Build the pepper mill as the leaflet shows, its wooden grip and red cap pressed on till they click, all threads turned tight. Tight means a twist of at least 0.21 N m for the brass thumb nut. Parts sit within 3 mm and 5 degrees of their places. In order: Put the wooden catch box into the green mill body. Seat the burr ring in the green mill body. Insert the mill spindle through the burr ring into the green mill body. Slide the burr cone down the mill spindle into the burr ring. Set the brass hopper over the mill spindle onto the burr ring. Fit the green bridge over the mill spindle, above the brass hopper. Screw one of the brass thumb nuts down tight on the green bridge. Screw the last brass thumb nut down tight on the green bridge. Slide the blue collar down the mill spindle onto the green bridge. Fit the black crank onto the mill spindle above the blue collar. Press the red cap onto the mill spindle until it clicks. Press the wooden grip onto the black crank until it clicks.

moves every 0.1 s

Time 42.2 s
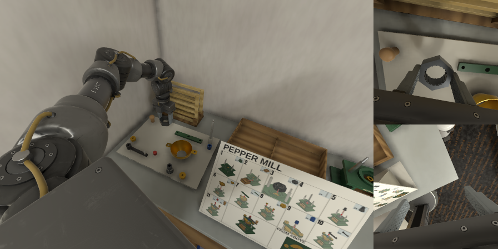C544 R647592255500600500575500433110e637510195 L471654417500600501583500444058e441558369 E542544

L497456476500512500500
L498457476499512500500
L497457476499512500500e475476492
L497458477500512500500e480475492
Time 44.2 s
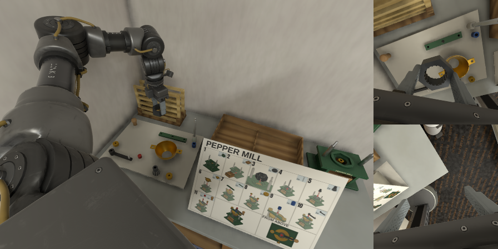C544 R647592254500600500575500433110e637510195 L469622399501600500562500421058e422538363 E542544

L501498500 B500500446
B500500441
B500500437
R500500498 B500500432
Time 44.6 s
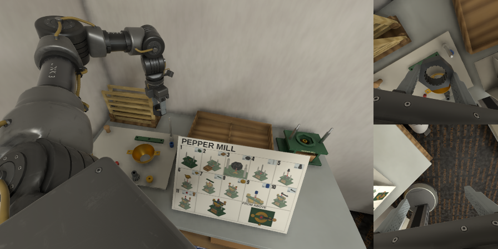C544 R647592254500600500575500433110e637510195 L469622399501600500562500421058e422538363 E542544

R500500498 B500500429
L501499498500501500500 B500500426
B500500422
B500500420
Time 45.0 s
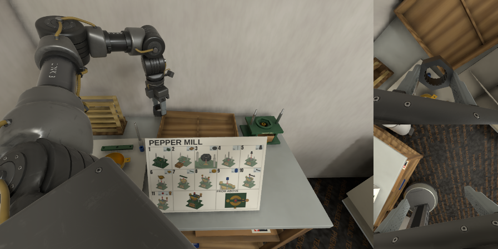C544 R647592254500600500575500433110e637510194 L470622399501600500561500421058e423538363 E542544

L500498500 B500500418
R500500498 B500500418
B500500416
B500500416
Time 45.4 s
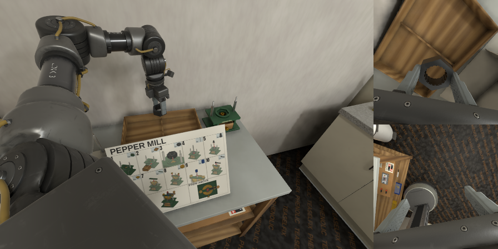C544 R647592254500600500575500433110e636510190 L470622399501600500561500421058e427538365 E542544

B500500416
B500500419
B500500419
B500500422
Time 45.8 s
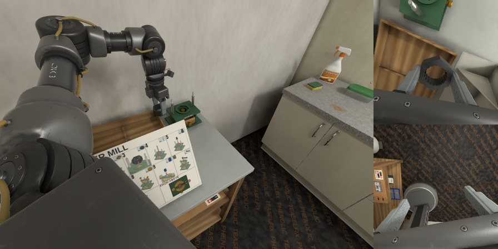C544 R647592254500600500575500433110e637510194 L470622399501600500561500421058e423538363 E542544

B500500425
B500500428
B500500432
B500500436
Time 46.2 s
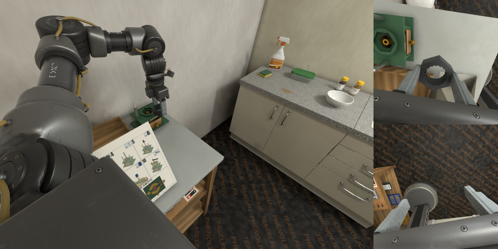C544 R647592254500600500575500433110e637510194 L470622399501600500561500421058e423538363 E542544

R500500500 L499498499 B500500441
B500500446
R499499500 B500500452
B500500457
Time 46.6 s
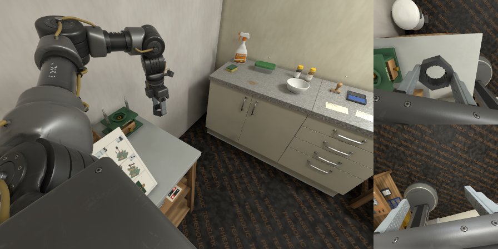C544 R647592254500600500575500433110e637510195 L469622399501600500561500421058e422538363 E542544

L499499500 B500500463
R500500500 B500500469
B500500476
R499500501 L499499499 B500500483
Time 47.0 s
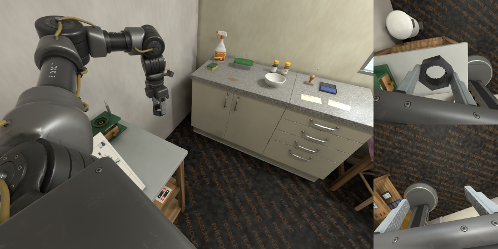C544 R647592254500600500575500433110e637510195 L469622399501600500561500421058e422538363 E542544

L498499499500499500500 B500500490
L498499500 B501500497
B506500509
B514500525
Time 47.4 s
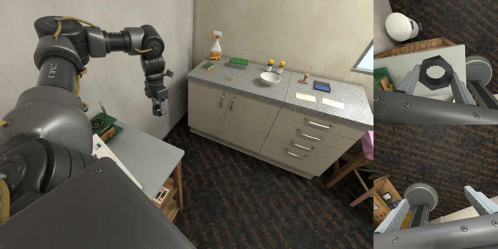C544 R647592255500600500575500433110e637510196 L469622399501600500562500421058e422538364 E542544

R501500503 L500500501 B523501542
R501501506 L500502503 B531501554
L499502503 B536502563
B540502569
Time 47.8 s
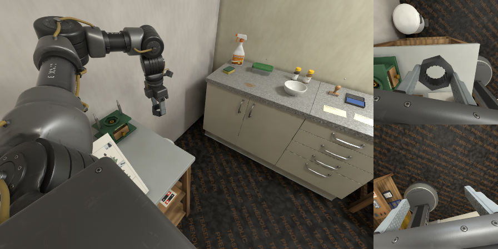C544 R647592255500600500575500433110e637510196 L469622399500600500562500421058e421538363 E542544

L498499500 B540503570
B538502565
B533502556
B527501546
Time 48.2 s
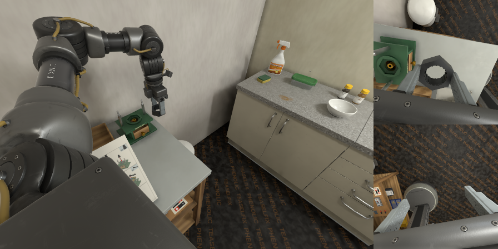C544 R647592255500600500575500433110e637510195 L468622398501600500562500421058e421538362 E542544

L500497497 B519501534
L501497497 B510501517
R499499495
L501496497
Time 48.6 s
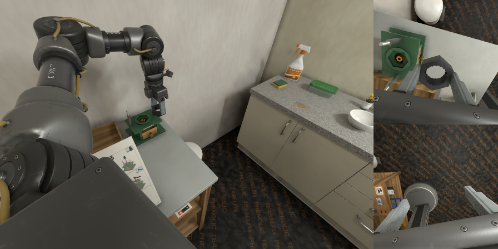C544 R647592255500600499575500433110e637510195 L469622398501600500562499421058e422538362 E542544

hold
hold
hold
hold
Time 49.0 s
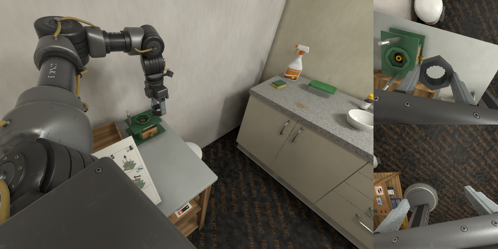C544 R647592255500600500575500433110e637510195 L469622399501600500562500421058e422538363 E542544

hold
hold
hold
L499500500500501500500 B500500500
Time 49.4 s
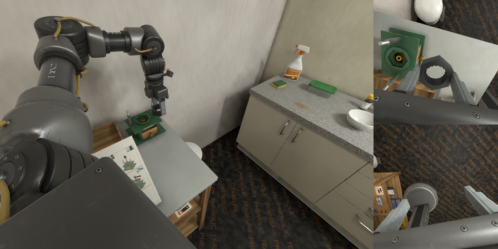C544 R647592255500600500575500433110e637510195 L469622399501600500562500421058e422538363 E542544

L491506506500505500500
L482513512500509500500
L474518516500513500500
L470521519500516500500
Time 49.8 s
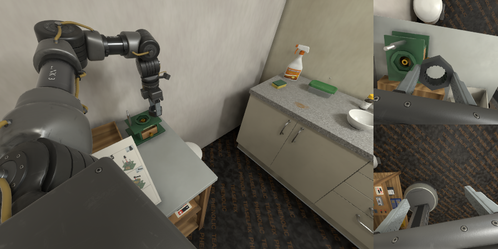C544 R647592255500600500575500433110e637510195 L462627403501600500551499414058e420541363 E542544

L468524520500518500500
L469523520501518500500
L468523521501517501500
L470523519501516501500e502515502
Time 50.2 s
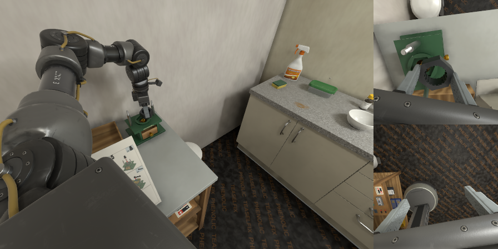C544 R647592255500600500575500433110e637510195 L448638412500600500527499404058e419546363 E542544

L478523514501513500500e502517502
L487521507500507500500e503518502
L495512503500503500500e503511501
Le500503501
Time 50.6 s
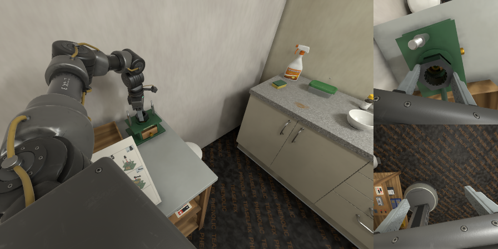C544 R647592255500600500575500433110e637510195 L441647416500600500514500401058e421553364 E542544

hold
hold
L500499499
hold
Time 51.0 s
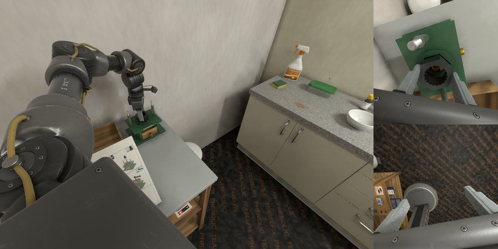C544 R647592255500600500575500433110e637510195 L441647416500600500514500401058e421553364 E542544

L500500500
L501501499
L501503499
L501504499
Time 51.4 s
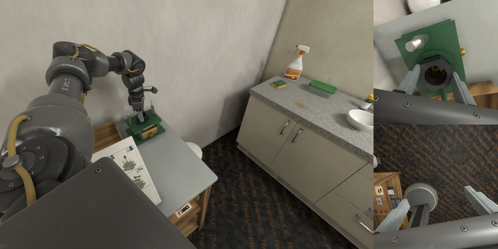C544 R647592255500600500575500433110e637510195 L442648416500600500514500401058e421553364 E542544

L501504500
L500505500
L500504500
L500501499
